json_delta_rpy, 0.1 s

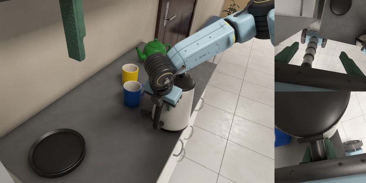R 330 -461 132, -4 -42 -91, -99 11 0, 24. L 353 -51 479, 0 0 -100, 0 -100 0, 110. Camera 184 43 592, 36 -70 -62, -86 -50 6

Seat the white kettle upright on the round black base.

{"right": {"position": {"x": 0.1, "y": -0.1, "z": 3.5}, "grip": 0.00}}
